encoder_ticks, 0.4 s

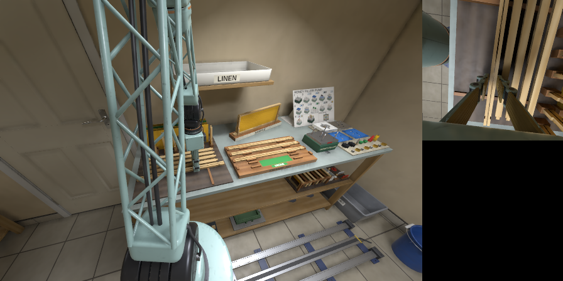R joints 108 19 143 0 18 -107, -108 -416 44, 0 0 -100, -2 -100 0, 25. Torso joints 35. Base. Head -106 37. Camera -44 127 629, -22 -77 -60, -96 27 0
3280,2259,3679,2045,2254,834,25,35,0,0,2048,845,2470

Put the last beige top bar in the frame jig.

3280,2259,3679,2044,2253,834,10,35,0,0,2048,845,2470
